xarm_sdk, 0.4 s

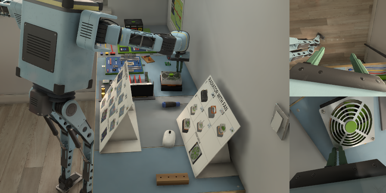R 553 -413 76, 0 0 -100, -50 86 0, 8. L 240 420 263, 0 1 -100, 91 41 1, 82. Base. Camera -1086 -1296 1021, 70 49 -53, 58 -81 2
right.set_servo_cartesian([552.6, -413.0, 75.8, -179.9, -0.1, -149.7])
right.set_gripper_position(64)
left.set_servo_cartesian([240.2, 419.7, 262.9, 179.5, -0.6, 114.0])
left.set_gripper_position(635)
base.move(0.0, 0.0, 0.0)

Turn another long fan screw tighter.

right.set_servo_cartesian([552.0, -413.9, 70.8, -179.9, -0.2, -178.1])
right.set_gripper_position(1)
left.set_servo_cartesian([240.8, 419.2, 263.0, 179.5, -0.6, 114.0])
